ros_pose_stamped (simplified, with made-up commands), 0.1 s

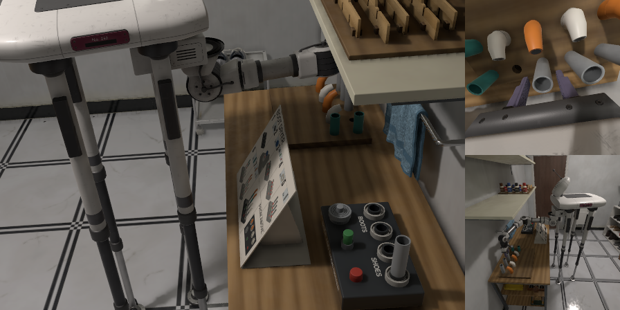R 819 232 120, 0 0 -100, 20 98 0, 53. Base. Camera 47 -1393 1091, 15 80 -58, 97 -23 -7
pose: {position: {x: 0.8188, y: 0.2323, z: 0.1200}, orientation: {x: 0.102, y: 0.995, z: -0.001, w: 0.000}}
gripper: {position: 0.0532}
base: {forward: 0.0000, left: 0.0000, turn_left: 0.000}

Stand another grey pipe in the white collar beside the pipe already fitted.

pose: {position: {x: 0.8188, y: 0.2324, z: 0.1104}, orientation: {x: 0.102, y: 0.995, z: 0.000, w: 0.001}}
gripper: {position: 0.0242}
